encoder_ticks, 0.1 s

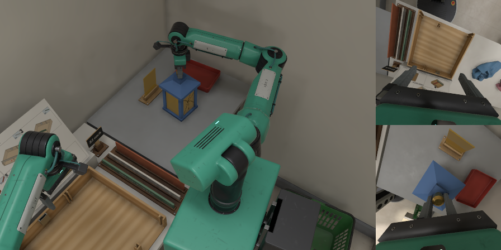R joints 78 89 -71 99 -89 97 -20, 464 -611 241, 0 -1 -100, 49 -87 0, 28. L joints 119 34 -92 107 -63 97 -106, 489 108 414, 0 0 -100, 0 100 0, 110. Torso joints 644. Base. Camera -16 390 1316, 24 -56 -79, -91 -41 1
2941,3063,1236,3171,1030,3152,1820,28,3404,2436,1005,3266,1337,3149,846,110,644,0,0,2048

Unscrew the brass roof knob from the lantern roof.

2927,3061,1248,3172,1027,3154,1509,0,3404,2436,1005,3266,1337,3150,845,110,644,0,0,2048
